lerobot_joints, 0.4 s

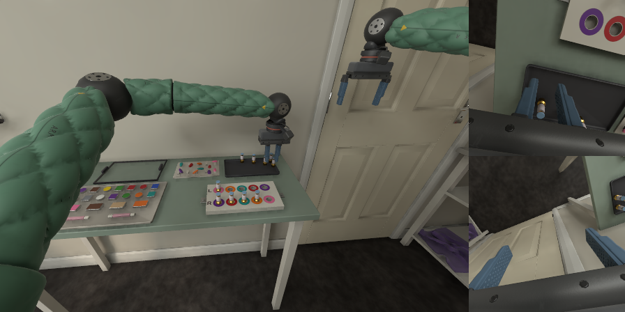R joints 129 50 -113 89 -66 99 -145, 801 -383 296, 0 0 -100, 0 100 0, 110. L joints 107 17 -102 92 -74 82 -98, 765 -105 77, -1 0 -100, -16 99 0, 27. Torso joints 448. Camera 153 3 433, 87 6 -49, 7 -100 0
{"right_j1.pos": 129.1, "right_j2.pos": 50.2, "right_j3.pos": -112.9, "right_j4.pos": 88.6, "right_j5.pos": -66.4, "right_j6.pos": 98.6, "right_j7.pos": -144.7, "right_grip.pos": 100, "left_j1.pos": 107.3, "left_j2.pos": 16.6, "left_j3.pos": -102.1, "left_j4.pos": 92.4, "left_j5.pos": -73.5, "left_j6.pos": 82.5, "left_j7.pos": -98.1, "left_grip.pos": 24, "t1.pos": 448.1}

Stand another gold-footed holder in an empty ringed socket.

{"right_j1.pos": 129.2, "right_j2.pos": 50.1, "right_j3.pos": -112.8, "right_j4.pos": 88.7, "right_j5.pos": -66.4, "right_j6.pos": 98.6, "right_j7.pos": -144.6, "right_grip.pos": 100, "left_j1.pos": 105.6, "left_j2.pos": 12.8, "left_j3.pos": -101.7, "left_j4.pos": 83.1, "left_j5.pos": -74.2, "left_j6.pos": 83.6, "left_j7.pos": -103.1, "left_grip.pos": 24, "t1.pos": 448.2}
